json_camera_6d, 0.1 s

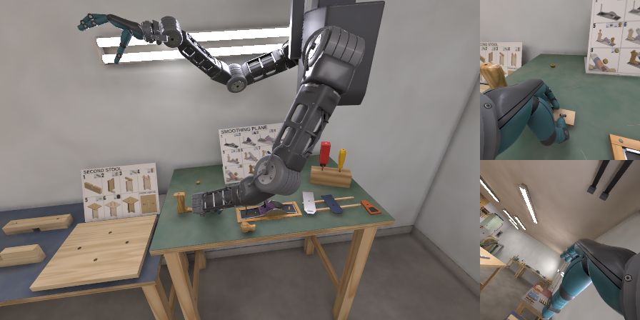R -437 -363 683, -74 67 5, -58 -61 -54, 96, tips 15 -12 123, 21 106 124, 4 106 125, -13 107 122. L -109 227 1012, 44 60 67, 60 36 -71, 11, tips 18 -29 106, 17 -65 107, 6 -43 74, -10 -40 66. Base. Camera 680, -5 -88 -47
{"right": {"position": [-0.437, -0.363, 0.683], "rotation": [0.329, 0.433, -0.840, -0.581, -0.608, -0.541], "gripper": 0.096, "thumb": [0.015, -0.012, 0.123], "index": [0.021, 0.106, 0.124], "middle": [0.004, 0.106, 0.125], "ring": [-0.013, 0.107, 0.122]}, "left": {"position": [-0.109, 0.227, 1.012], "rotation": [0.665, -0.719, 0.203, 0.604, 0.358, -0.712], "gripper": 0.011, "thumb": [0.018, -0.029, 0.106], "index": [0.017, -0.065, 0.107], "middle": [0.006, -0.043, 0.074], "ring": [-0.010, -0.040, 0.066]}, "base": [0.000, 0.000, 0.000]}

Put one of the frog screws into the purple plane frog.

{"right": {"position": [-0.437, -0.363, 0.683], "rotation": [0.329, 0.433, -0.840, -0.581, -0.608, -0.541], "gripper": 0.096, "thumb": [0.015, -0.012, 0.123], "index": [0.021, 0.106, 0.124], "middle": [0.004, 0.106, 0.125], "ring": [-0.013, 0.107, 0.122]}, "left": {"position": [-0.110, 0.227, 1.012], "rotation": [0.666, -0.718, 0.204, 0.604, 0.358, -0.712], "gripper": 0.004, "thumb": [0.018, -0.034, 0.106], "index": [0.018, -0.060, 0.108], "middle": [0.006, -0.044, 0.074], "ring": [-0.010, -0.040, 0.066]}, "base": [0.000, 0.000, 0.000]}
